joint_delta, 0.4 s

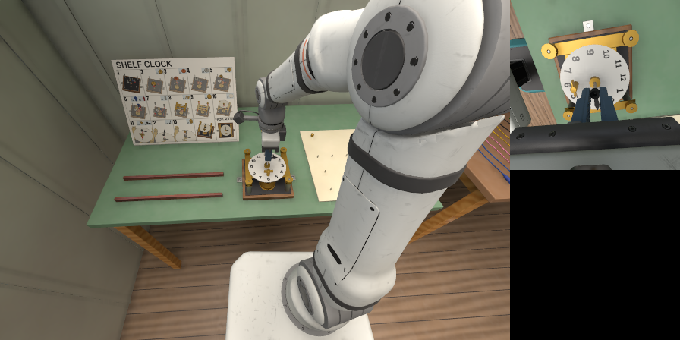R joints -16 7 123 0 49 -74, 437 110 128, 0 0 -100, 100 0 0, 13. Torso joints 410. Camera -2 150 625, 60 0 -80, 0 -100 0

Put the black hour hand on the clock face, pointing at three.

R500517514500469495487
